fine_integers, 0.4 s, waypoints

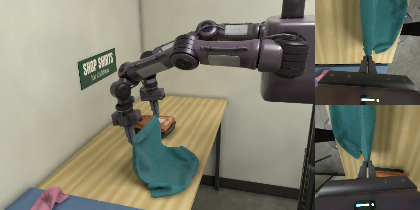R 611 -148 990, -16 0 -99, 99 0 -16, 5. L 618 148 992, -15 0 -99, -99 2 15, 3. Base. Camera 168 1153 1539, 30 -89 -35, -95 -30 -4
61058,-14818,99007,-21437,-21337,1652,536,61798,14800,99152,21173,-21647,-1648,334,0,0,0

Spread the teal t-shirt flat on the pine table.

60869,-15028,99016,-21438,-21335,1650,700,61576,14892,99157,21185,-21624,-1666,0,3,-2,2
